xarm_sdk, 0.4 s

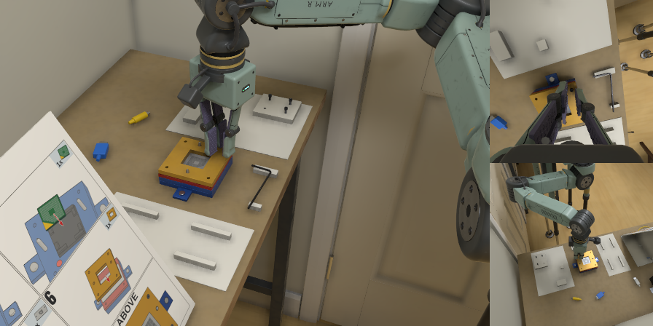R 587 -228 48, 0 0 -100, -86 51 0, 13. Base. Camera 494 461 594, 6 -76 -64, -99 -10 3
arm.set_servo_cartesian([587.1, -228.2, 48.1, -179.8, -0.2, -120.9])
arm.set_gripper_position(92)
base.move(0.0, 0.0, 0.0)

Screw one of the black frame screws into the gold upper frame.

arm.set_servo_cartesian([580.9, -228.1, 48.2, -180.0, 0.2, -64.0])
base.move(0.0, -0.1, 0.0)
